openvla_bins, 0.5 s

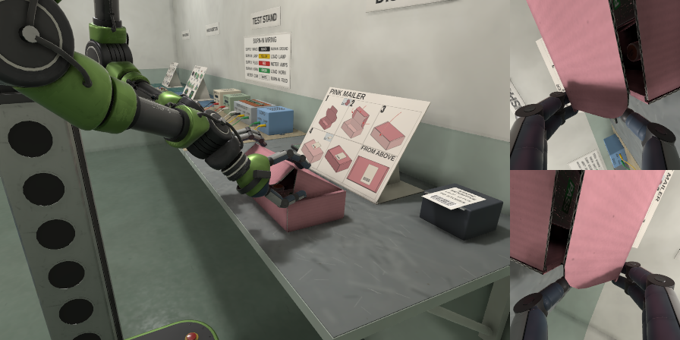R 101 21 726, 89 9 44, 5 -99 10, 47, tips 0 -32 145, 12 32 147, -12 31 147. L 4 -57 937, 89 9 45, -35 76 55, 46, tips 0 32 145, 12 -31 146, -12 -31 147. Base. Camera 403, -2 -94 -35

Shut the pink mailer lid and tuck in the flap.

140 85 110 122 123 144 72 128 134 128 128 126 128 128 121 128 130 79 118 120 121 143 78 128 125 127 128 130 128 128 130 128 128 128 128
